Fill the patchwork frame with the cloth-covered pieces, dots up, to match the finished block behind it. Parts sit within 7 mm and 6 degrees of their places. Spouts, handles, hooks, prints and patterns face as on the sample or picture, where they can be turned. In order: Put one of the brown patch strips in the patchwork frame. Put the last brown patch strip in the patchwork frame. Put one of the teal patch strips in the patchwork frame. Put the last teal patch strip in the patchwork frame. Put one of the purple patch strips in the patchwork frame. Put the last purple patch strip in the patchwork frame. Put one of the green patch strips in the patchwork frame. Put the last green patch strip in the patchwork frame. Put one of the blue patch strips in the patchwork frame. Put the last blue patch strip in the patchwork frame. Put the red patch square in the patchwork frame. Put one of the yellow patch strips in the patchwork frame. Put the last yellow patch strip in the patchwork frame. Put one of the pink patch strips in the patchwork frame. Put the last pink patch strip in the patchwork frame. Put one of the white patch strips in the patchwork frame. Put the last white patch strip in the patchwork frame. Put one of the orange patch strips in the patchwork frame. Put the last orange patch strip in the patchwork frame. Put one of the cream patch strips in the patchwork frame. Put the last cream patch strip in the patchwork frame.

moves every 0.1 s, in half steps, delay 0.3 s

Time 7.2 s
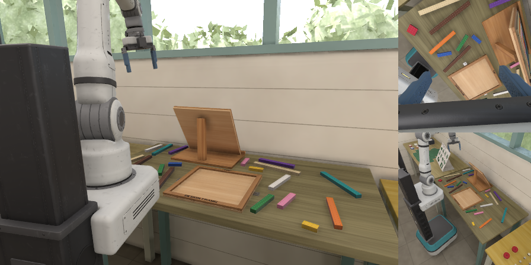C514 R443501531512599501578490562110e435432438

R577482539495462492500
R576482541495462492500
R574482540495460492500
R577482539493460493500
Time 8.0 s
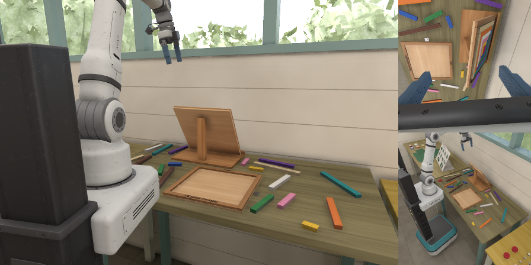C514 R475494547520598502531492595110e443437455

R577482539493462493500
R575484538491462492500
R568486535491462492500
R557486529491462492500
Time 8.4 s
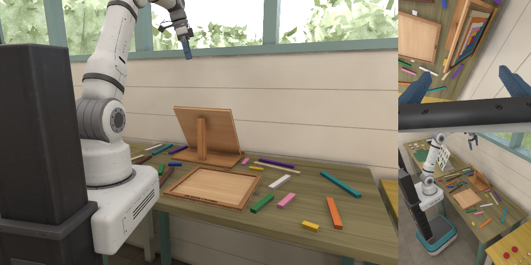C514 R493490557524597503500497600110e449442466

R540488518493468493500
R524492510494476494500
R510496506
R503500502500496500500
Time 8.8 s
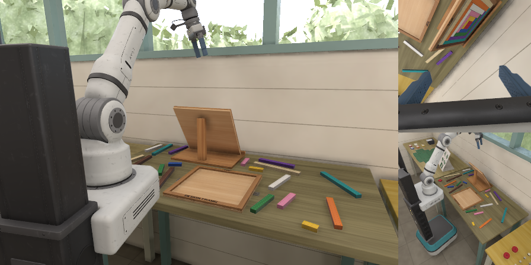C514 R506487564528596503473505596110e456450477

hold
R499498497500500500500
R498498499
R497500501500502500460
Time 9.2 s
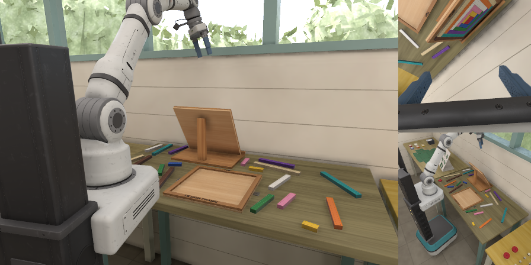C514 R508486565529596504465507594110e458453479

R496502500502508501460
R489504495505518503460
R476516492508528505460
R464530489510534506460
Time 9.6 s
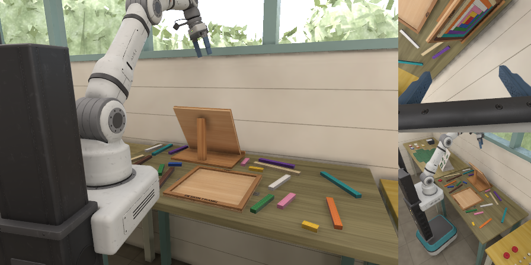C514 R508486565529596503466507594110e458453479

R455546488510536506460
R450554485508538505460
R449556484508538505463
R446554485509538508500
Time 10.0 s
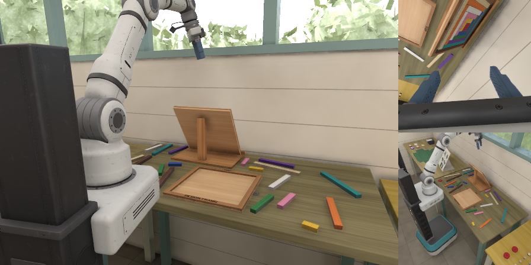C514 R504490564526596503483501599081e456450476

R446552485509538508500
R446550485507538507500
R446550485507538507500
R447550483507540507500
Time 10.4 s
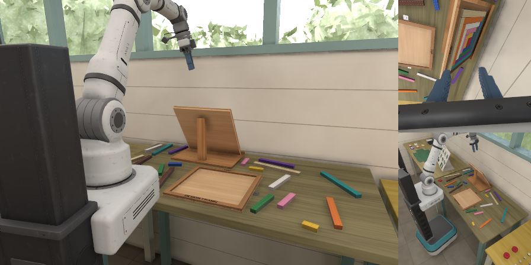C514 R492503560523597503514494599040e451445470

R447552483507540507500
R447552486506538506500
R447552486506538506500
R446552485506538506500
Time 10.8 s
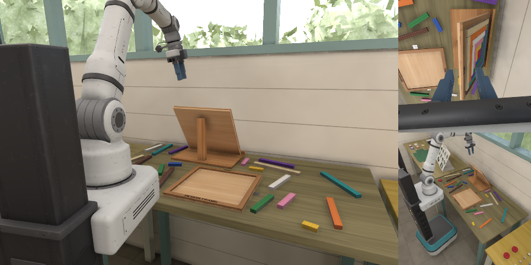C514 R482512557520598502538490592035e447442467

R447550483506540506500
R447550483506540506500
R447550486505538508500
R447552486505538508500
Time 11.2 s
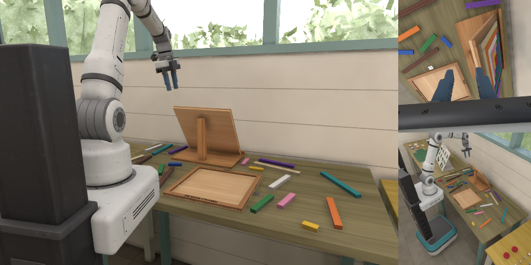C514 R469524554516599502565488575035e444441465

R446552485505540508500
R447552483503540507500
R447550483503538507500
R446552485503538507500
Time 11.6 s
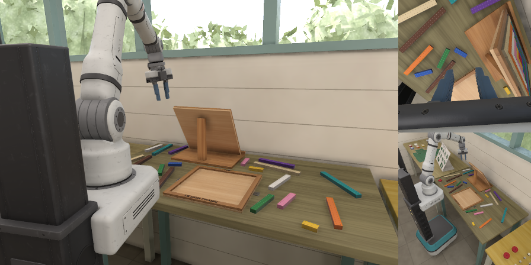C514 R460534551512599502582489556035e441441464

R446550485504540505500
R447550486501540506500
R447550486501540506500
R449554484501538506500
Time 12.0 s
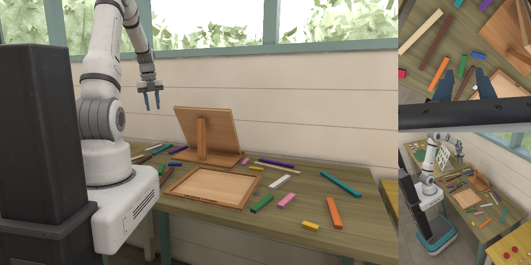C514 R447546547508600501596492527035e438441466

R447558483503538507500
R447560483503540507500
R452552486500540507500
R460538489498538506500
